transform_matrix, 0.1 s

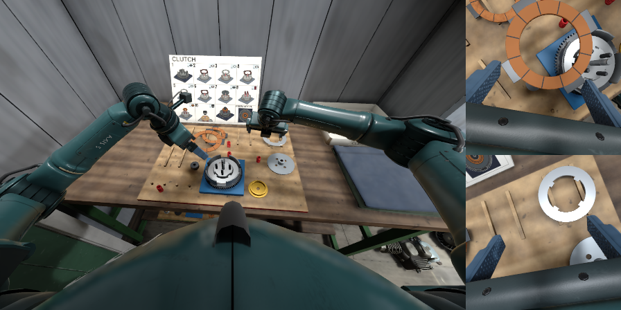R 569 -125 102, 51 -12 -85, -23 -97 0, 110. L 467 125 134, 27 -33 -90, -78 -63 0, 108. Base. Head 0 49. Camera 107 0 496, 66 0 -75, 0 -100 0
right matrix: 0.829 -0.225 0.511 0.569 -0.193 -0.974 -0.117 -0.125 0.524 -0.002 -0.852 0.102; gripper: 0.110
left matrix: 0.569 -0.778 0.268 0.467 -0.703 -0.629 -0.331 0.125 0.426 0.000 -0.905 0.134; gripper: 0.108
base: 0.000 0.000 0.000
head: -0.002 0.851

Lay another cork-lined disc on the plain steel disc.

right matrix: 0.808 -0.259 0.529 0.603 -0.217 -0.966 -0.142 -0.163 0.547 0.000 -0.837 0.089
left matrix: 0.587 -0.761 0.276 0.428 -0.685 -0.649 -0.332 0.093 0.432 0.006 -0.902 0.135; gripper: 0.098
head: 0.000 0.851
